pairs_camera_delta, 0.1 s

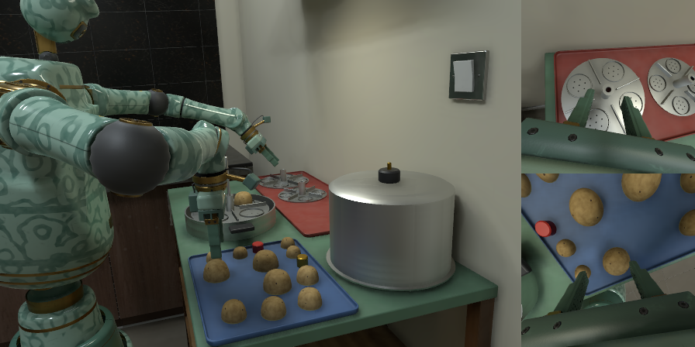R -89 145 815, 7 97 24, 4 24 -97, 66. L 53 -46 1475, 69 72 13, -8 25 -97, 44. Base. Camera 399, -6 -97 -24

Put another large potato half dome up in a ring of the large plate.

R: position x=-4 y=+7 z=-14 rotation rx=-0.1 ry=+1.3 rz=+0.9 | L: position x=+0 y=+0 z=+0 | base forward=+0 left=+0 turn_left=+0.0
